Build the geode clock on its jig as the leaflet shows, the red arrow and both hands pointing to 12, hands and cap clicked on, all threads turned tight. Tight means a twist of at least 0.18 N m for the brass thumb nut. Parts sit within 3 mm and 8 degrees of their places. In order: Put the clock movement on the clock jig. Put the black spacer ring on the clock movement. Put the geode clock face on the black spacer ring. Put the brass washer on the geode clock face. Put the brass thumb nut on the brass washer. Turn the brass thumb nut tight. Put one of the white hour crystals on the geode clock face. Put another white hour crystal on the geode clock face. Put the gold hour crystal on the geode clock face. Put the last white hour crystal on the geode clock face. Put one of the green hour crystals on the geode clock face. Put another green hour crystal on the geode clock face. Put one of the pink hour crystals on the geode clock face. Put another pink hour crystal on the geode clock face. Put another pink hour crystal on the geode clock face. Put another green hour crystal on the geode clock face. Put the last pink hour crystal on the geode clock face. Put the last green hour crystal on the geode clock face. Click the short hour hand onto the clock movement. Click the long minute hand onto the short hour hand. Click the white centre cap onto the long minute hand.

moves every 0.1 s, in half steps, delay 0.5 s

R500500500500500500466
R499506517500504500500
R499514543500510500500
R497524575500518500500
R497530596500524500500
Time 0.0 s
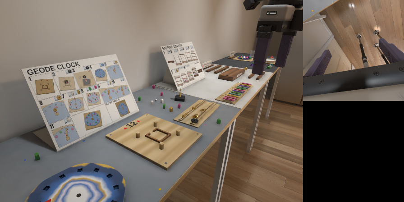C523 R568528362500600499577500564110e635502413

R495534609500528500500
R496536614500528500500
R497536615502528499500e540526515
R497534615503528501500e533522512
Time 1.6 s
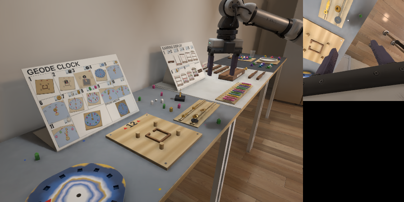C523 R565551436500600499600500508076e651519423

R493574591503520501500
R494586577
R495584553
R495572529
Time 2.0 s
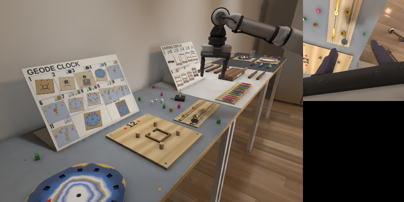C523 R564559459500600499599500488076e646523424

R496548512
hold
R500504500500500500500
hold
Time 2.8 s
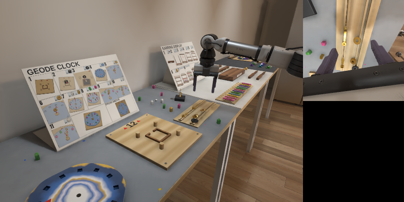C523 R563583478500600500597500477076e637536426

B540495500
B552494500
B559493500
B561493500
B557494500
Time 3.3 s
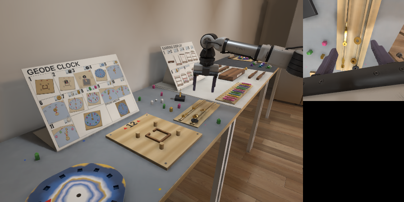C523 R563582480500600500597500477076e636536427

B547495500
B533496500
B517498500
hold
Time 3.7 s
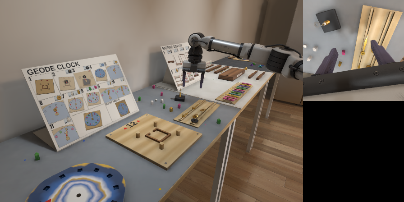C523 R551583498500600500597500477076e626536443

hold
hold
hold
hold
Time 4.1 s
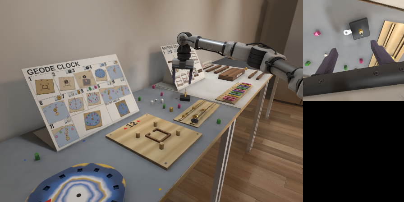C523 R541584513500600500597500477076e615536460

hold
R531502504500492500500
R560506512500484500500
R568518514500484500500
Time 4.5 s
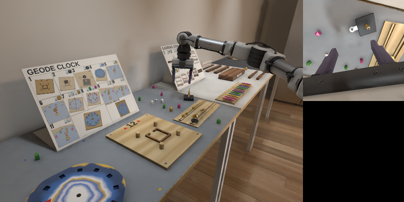C523 R541583513500600500597500477076e614536461

R551524510
R526522505500496500500
R511508503
hold
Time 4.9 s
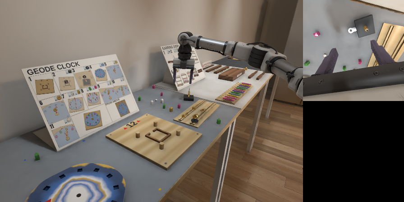C523 R545583513500600500598500481076e616536461

hold
hold
R500522500
R500544500
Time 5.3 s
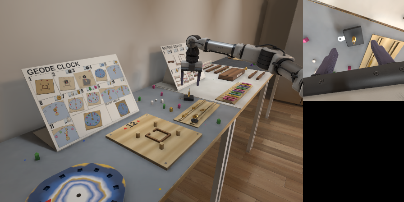C523 R553587515500600500599500487076e626538462

R500566500
R500572500
R500564500
R500548500
R500528500
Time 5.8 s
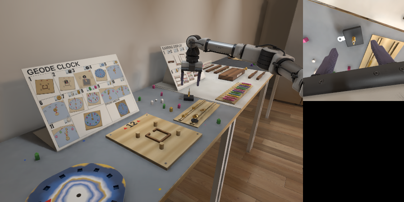C523 R553588515500600500599500487076e626538462

R500514500
hold
hold
R500500500500500500464
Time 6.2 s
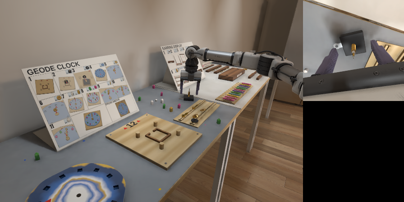C523 R554602515500600500599500487076e627545462

hold
hold
hold
hold
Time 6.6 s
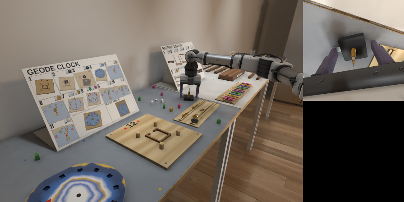C523 R553605515500600500599500487076e628547463

hold
hold
hold
R496472493
R490444480
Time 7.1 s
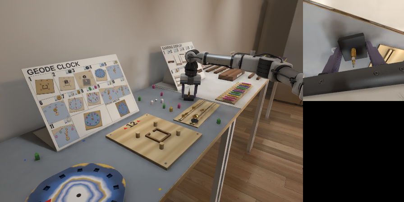C523 R554605515500600500599500487055e628547463

R477432448500504500500
R465444418500508500500
R456466400499512498500
R451480396499516498500
R449492393500518500500
R450496390500518500500
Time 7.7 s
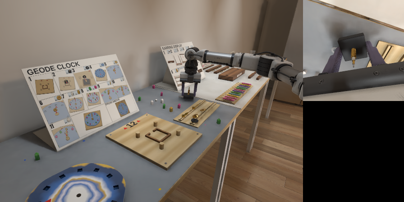C523 R553600514500600500599500487055e628544462

R450500390498518501500
R451500391498518501500
R451500391498518501500
R451500391500518500500e458502498
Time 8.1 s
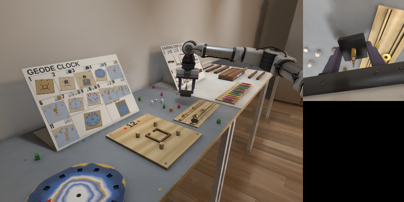C523 R545592496500600500598500479055e629539462

R450500390500518500500
R451502391500518500500
R451500391498518501500
R451500391498518501500
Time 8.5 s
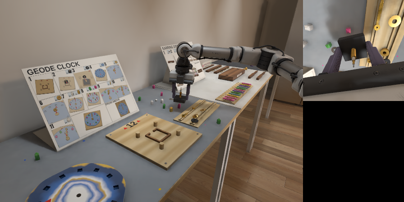C523 R535592473500600500594500466055e624538462

R449500393498518501500
R449504393500518500500
R451510391500516500500
R454516397500514500500
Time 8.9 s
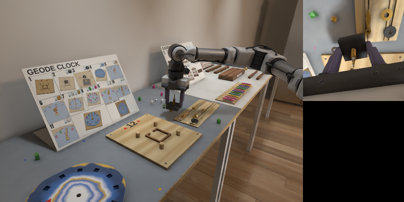C523 R525592451500600501589500455055e615537461

R465526421
R475530449
R488524477
hold
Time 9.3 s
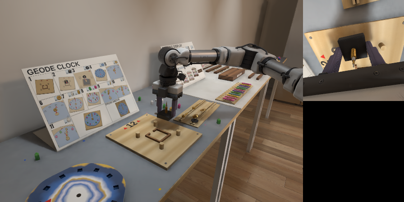C523 R515592429500600500583500444055e601536458

hold
R500498500
hold
R502500499
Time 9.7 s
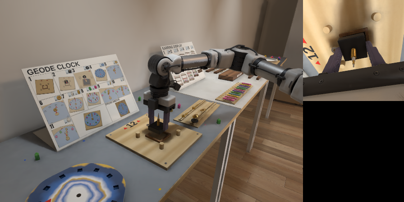C523 R507597413501600500579499439055e588537453

R506504499
R509508499500498500500
R507510500
R503510501
R500512500
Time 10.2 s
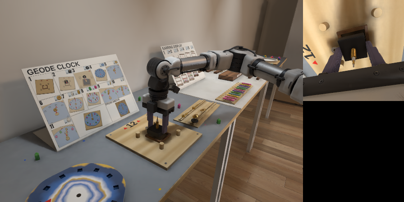C523 R507598412501600500579500439055e588538453

R500512500
R500512500
hold
hold
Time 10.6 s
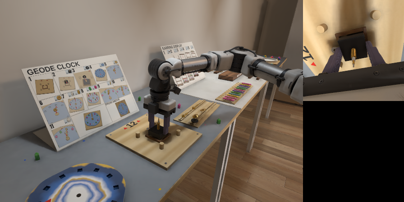C523 R508599412501600500579500439055e589538453

hold
R500500500500500500513
hold
hold
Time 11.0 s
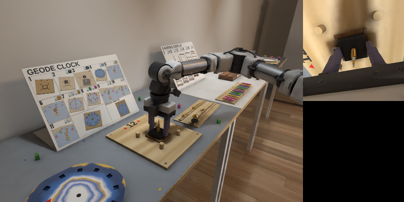C523 R508602412501600500580499439055e589539454

hold
hold
hold
R500472500
R500444500
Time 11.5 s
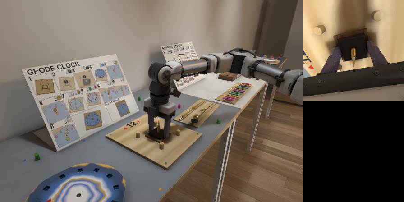C523 R508602412501600500580499439067e588540454

R504416502
R513408509500500500480
R539426528
R564454550500498500500
R582480564e593500532
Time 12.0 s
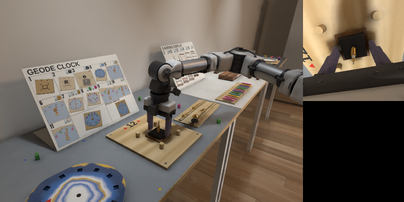C523 R508599412501600500579500439068e589539454

R586492566500496500500e599510530
R586502566
R586506566499496498500
R584516566499496498500
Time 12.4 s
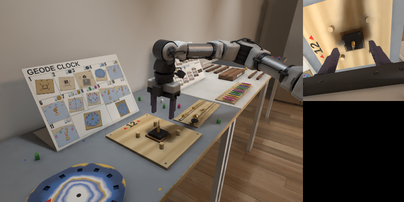C523 R513583415500600500580500439068e593531454

R580528563501496497500
R570550555
R558566544
R536566527
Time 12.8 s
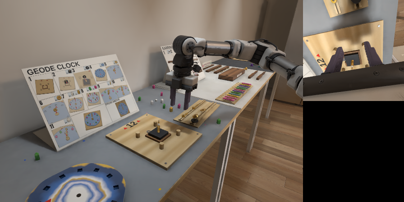C523 R530582429499600500581501441048e613531460

R515554512500500500500
R502530503
R500512500
hold
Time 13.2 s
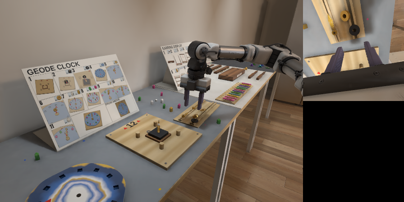C523 R545589440500600500582500443048e632536461

hold
hold
R500514500
R499528498
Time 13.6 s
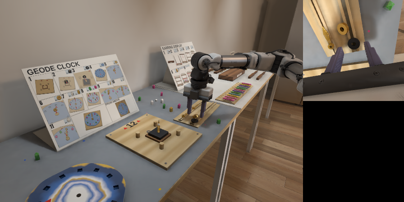C523 R549598443500600500582500443048e637542462

R499532498
R499528498
R499520498
R499512498
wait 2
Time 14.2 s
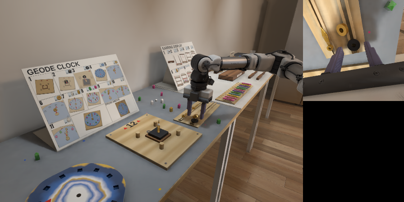C523 R549601443500600500582500443048e637543462

R501500502500500500470
hold
hold
hold
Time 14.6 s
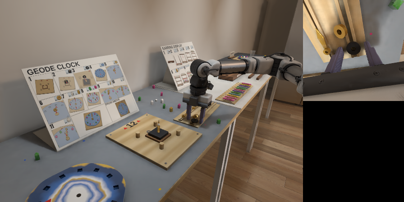C523 R548605442500600500582500443048e637545462

hold
hold
hold
hold
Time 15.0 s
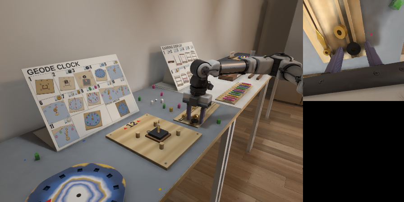C523 R549605443500600500582500443048e637545462

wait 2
R499474498
R495446496
R482424486
R467420473
R447430457
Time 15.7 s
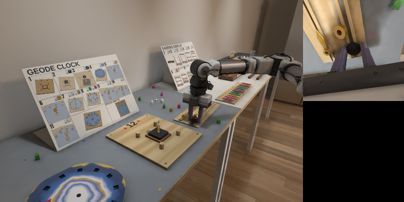C523 R549605443500600500582500443031e637545462

R432446448500502500500e418474497
R422468440500504500500
R419482438
R418492436498504501500
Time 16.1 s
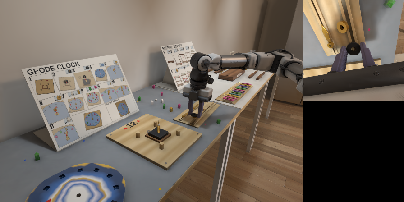C523 R547596442500600500582500443031e636540462

R418498436499504503500
R418504436501504502500
R420506439
R436510450500502500500
